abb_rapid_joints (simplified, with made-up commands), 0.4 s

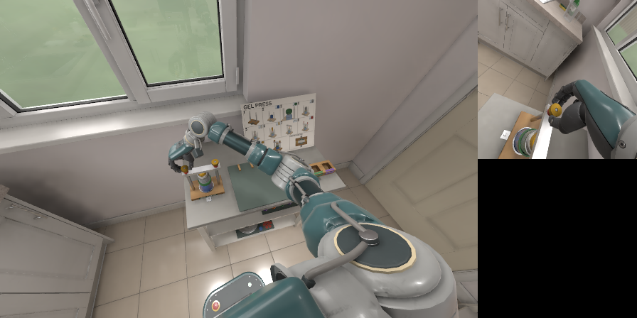R joints 47 26 -44 87 69 -75 -32, 565 -13 198, -3 1 -100, 32 95 0, 25, tips 15 28 124, 24 68 126, 6 69 126, -10 41 66, -21 39 60. Torso joints 801. Base. Head -26 51. Camera 122 -36 737, 56 -28 -78, -44 -90 0
MoveAbsJ [46.6,25.7,-44.2,86.8,69.2,-75.2,-31.8], v10, fine, tool0;
g_MoveTo 25.1;
Set_thumb [15.0,28.1,124.3];
Set_index [23.9,67.9,125.5];
Set_middle [6.0,68.5,125.9];
Set_ring [-9.8,40.7,66.3];
Set_little [-21.0,39.4,59.9];
Set_torso [801.4];
Set_base [0.0,0.0,0.0];
Set_head [-26.1,51.0];

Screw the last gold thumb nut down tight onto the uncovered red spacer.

MoveAbsJ [45.7,26.0,-44.2,88.9,65.9,-74.3,-25.9], v30, fine, tool0;
g_MoveTo 6.2;
Set_thumb [19.1,64.0,108.2];
Set_index [20.8,47.6,118.7];
Set_middle [5.1,48.9,117.2];
Set_ring [-9.8,40.7,62.5];
Set_little [-21.0,39.4,56.5];
Set_base [0.2,0.1,0.0];
Set_head [-26.0,51.0];
